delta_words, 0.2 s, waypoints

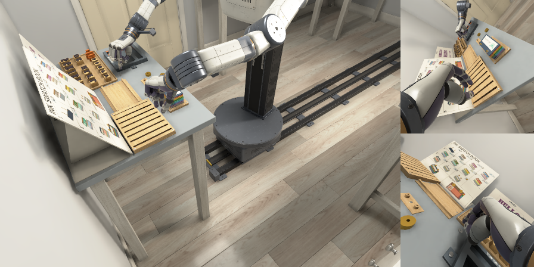R -394 623 1026, -25 86 -45, -42 -52 -75, 0, tips 21 45 80, 17 48 125, 6 43 75, -10 40 66, -22 38 60. L -154 529 629, -31 95 -8, 53 11 -84, 13, tips 15 -33 125, 24 -60 125, 7 -61 126, -10 -40 66, -21 -39 60. Base. Camera 1467, -5 72 69, 100 6 0

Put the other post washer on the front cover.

R left 8 down 13 away 2 tipnear 3 cw 24 tipleft 3t499499501i500501500m500500500r500500500l500500500 L right 0 open 1t500500500r500500500l500500500 B500500500
